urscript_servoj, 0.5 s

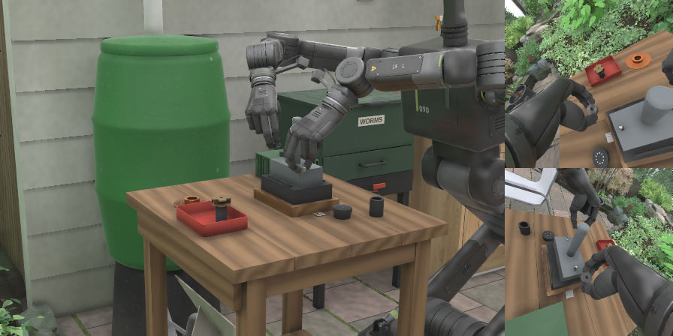R joints 109 41 -95 94 106 -54 2, 543 -83 137, -13 11 -99, 63 78 0, 19, tips 16 29 124, 24 62 126, 7 63 125, -10 42 56, -22 42 51. L joints 118 35 -107 102 68 -63 85, 582 91 124, 2 -18 -98, -100 -9 0, 18, tips 15 -30 124, 23 -63 125, 6 -62 125, -10 -42 56, -22 -41 51. Torso joints 183. Base. Camera 1424 1340 519, -48 -84 -26, -87 50 1
servoj([1.9095, 0.7142, -1.6534, 1.6374, 1.8504, -0.9435, 0.0429]) # right
rq_move(205) # right
set_thumb([0.016, 0.029, 0.124]) # right
set_index([0.024, 0.062, 0.126]) # right
set_middle([0.007, 0.063, 0.125]) # right
set_ring([-0.010, 0.042, 0.056]) # right
set_little([-0.022, 0.042, 0.051]) # right
servoj([2.0579, 0.6023, -1.8673, 1.7885, 1.1845, -1.0911, 1.4826]) # left
rq_move(207) # left
set_thumb([0.015, -0.030, 0.124]) # left
set_index([0.023, -0.063, 0.125]) # left
set_middle([0.006, -0.062, 0.125]) # left
set_ring([-0.010, -0.042, 0.056]) # left
set_little([-0.022, -0.041, 0.051]) # left
set_torso([0.183])
set_base([0.000, 0.000, 0.0000])

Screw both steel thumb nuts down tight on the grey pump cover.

servoj([1.9118, 0.6410, -1.6516, 1.6219, 1.8811, -0.9471, 0.0266]) # right
rq_move(246) # right
set_thumb([0.017, 0.038, 0.122]) # right
set_index([0.023, 0.057, 0.124]) # right
set_middle([0.006, 0.058, 0.123]) # right
set_little([-0.021, 0.041, 0.051]) # right
servoj([2.1092, 0.5332, -1.8199, 1.9196, 1.2033, -1.2113, 1.6455]) # left
rq_move(247) # left
set_thumb([0.016, -0.040, 0.121]) # left
set_index([0.022, -0.057, 0.123]) # left
set_middle([0.006, -0.057, 0.123]) # left
set_little([-0.021, -0.041, 0.051]) # left
set_torso([0.185])
set_base([0.000, 0.000, -0.0002])
